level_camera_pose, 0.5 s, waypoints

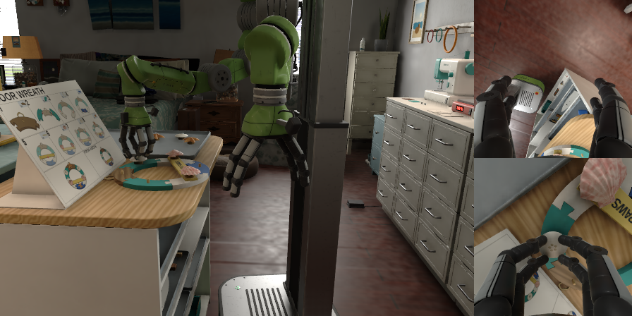R -308 312 1181, 0 100 -1, 83 0 -55, 16, tips 18 -16 146, 18 16 146, -18 16 146, -18 -16 146. L 59 238 699, 0 100 0, -91 0 -42, 126, tips 18 74 147, 18 -74 147, -18 -74 147, -18 74 147. Base. Camera 359, 0 26 96, 100 -1 0
R423578545500600499583500445016t500500500i500500500m500500500r500500500 L515560425500600500409500458126t500500500i500500500m500500500r500500500 B500500500

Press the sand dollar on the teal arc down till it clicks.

R423578545500600499583499445016i500501501m500501501r500499500
